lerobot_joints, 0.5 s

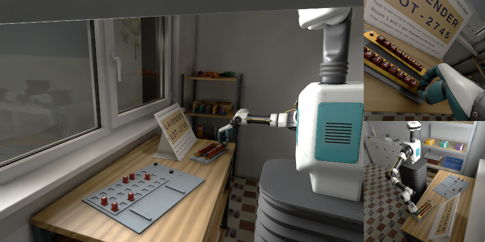R joints 3 66 84 62 -49 8, 454 -613 53, 0 0 -100, 98 -20 0, 15, tips 15 30 125, 24 59 125, 6 60 126, -10 42 59, -22 40 54. Torso joints 287. Base. Camera 134 749 544, 40 -88 -25, -91 -41 2
{"j1.pos": 3.0, "j2.pos": 66.1, "j3.pos": 83.7, "j4.pos": 61.6, "j5.pos": -49.1, "j6.pos": 7.8, "grip.pos": 15, "thumb_x.pos": 14.8, "thumb_y.pos": 30.1, "thumb_z.pos": 124.7, "index_x.pos": 23.9, "index_y.pos": 59.4, "index_z.pos": 125.3, "middle_x.pos": 6.1, "middle_y.pos": 60.0, "middle_z.pos": 125.7, "ring_x.pos": -9.6, "ring_y.pos": 41.8, "ring_z.pos": 58.9, "little_x.pos": -21.8, "little_y.pos": 40.2, "little_z.pos": 53.5, "t1.pos": 287.3, "forward.pos": 0.0, "left.pos": 0.0, "turn_left.pos": 0.0}

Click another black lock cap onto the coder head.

{"j1.pos": 5.8, "j2.pos": 66.2, "j3.pos": 83.1, "j4.pos": 62.0, "j5.pos": -51.7, "j6.pos": 6.8, "grip.pos": 29, "thumb_x.pos": 14.7, "thumb_y.pos": 25.7, "thumb_z.pos": 124.4, "index_x.pos": 23.8, "index_y.pos": 67.0, "index_z.pos": 125.1, "middle_x.pos": 6.1, "middle_y.pos": 68.3, "middle_z.pos": 124.7, "ring_x.pos": -10.6, "ring_y.pos": 41.8, "ring_z.pos": 62.2, "little_x.pos": -20.8, "little_y.pos": 38.2, "little_z.pos": 56.7, "t1.pos": 287.3, "forward.pos": -0.1, "left.pos": 0.1, "turn_left.pos": 0.0}
